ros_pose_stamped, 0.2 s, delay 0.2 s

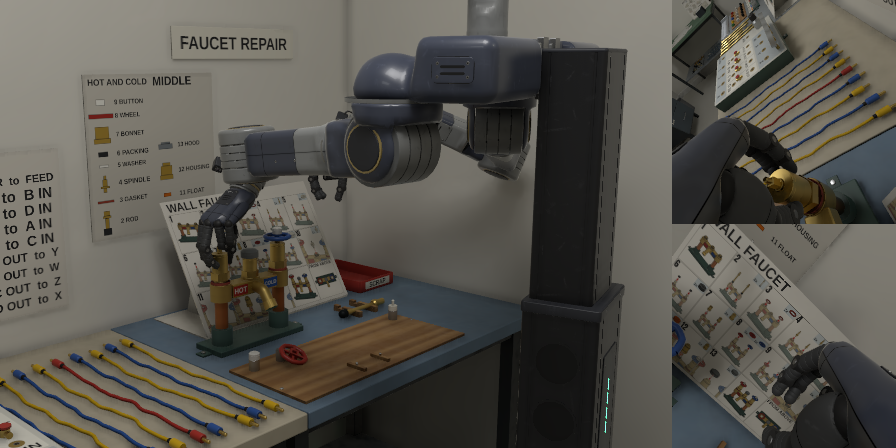R 491 -303 1092, 0 0 -100, 100 -5 0, 30, tips 15 24 124, 24 69 126, 6 69 125, -10 40 66, -21 39 60. L 560 -7 1002, 0 0 -100, -14 -99 0, 23, tips 13 -26 124, 24 -65 125, 5 -65 125, -10 -42 56, -22 -42 51. Base. Camera -394 1158 1380, 50 -84 -20, -86 -51 0
right_pose: {position: {x: 0.4909, y: -0.3034, z: 1.0921}, orientation: {x: -0.724, y: -0.690, z: -0.001, w: 0.001}}
right_gripper: {position: 0.0297}
right_thumb: {thumb_x: 0.0150, thumb_y: 0.0241, thumb_z: 0.1244}
right_index: {index_x: 0.0236, index_y: 0.0688, index_z: 0.1257}
right_middle: {middle_x: 0.0060, middle_y: 0.0689, middle_z: 0.1254}
right_ring: {ring_x: -0.0097, ring_y: 0.0403, ring_z: 0.0663}
right_little: {little_x: -0.0214, little_y: 0.0389, little_z: 0.0597}
left_pose: {position: {x: 0.5596, y: -0.0074, z: 1.0020}, orientation: {x: -0.998, y: 0.069, z: 0.001, w: 0.002}}
left_gripper: {position: 0.0232}
left_thumb: {thumb_x: 0.0134, thumb_y: -0.0264, thumb_z: 0.1242}
left_index: {index_x: 0.0238, index_y: -0.0645, index_z: 0.1251}
left_middle: {middle_x: 0.0054, middle_y: -0.0647, middle_z: 0.1255}
left_ring: {ring_x: -0.0101, ring_y: -0.0424, ring_z: 0.0559}
left_little: {little_x: -0.0218, little_y: -0.0417, little_z: 0.0510}
base: {forward: 0.0000, left: 0.0000, turn_left: 0.000}

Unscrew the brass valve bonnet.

right_pose: {position: {x: 0.4908, y: -0.3031, z: 1.0922}, orientation: {x: -0.724, y: -0.690, z: -0.001, w: 0.001}}
right_gripper: {position: 0.0300}
right_thumb: {thumb_x: 0.0152, thumb_y: 0.0239, thumb_z: 0.1244}
right_index: {index_x: 0.0233, index_y: 0.0690, index_z: 0.1256}
right_middle: {middle_x: 0.0065, middle_y: 0.0693, middle_z: 0.1253}
right_ring: {ring_x: -0.0098, ring_y: 0.0406, ring_z: 0.0663}
right_little: {little_x: -0.0204, little_y: 0.0389, little_z: 0.0597}
left_pose: {position: {x: 0.5593, y: -0.0077, z: 1.0022}, orientation: {x: -1.000, y: -0.027, z: 0.002, w: 0.003}}
left_gripper: {position: 0.0081}
left_thumb: {thumb_x: 0.0184, thumb_y: -0.0494, thumb_z: 0.1172}
left_index: {index_x: 0.0221, index_y: -0.0529, index_z: 0.1223}
left_middle: {middle_x: 0.0054, middle_y: -0.0536, middle_z: 0.1211}
left_ring: {ring_x: -0.0101, ring_y: -0.0435, ring_z: 0.0559}
left_little: {little_x: -0.0212, little_y: -0.0408, little_z: 0.0517}
base: {forward: 0.0001, left: 0.0000, turn_left: 0.000}
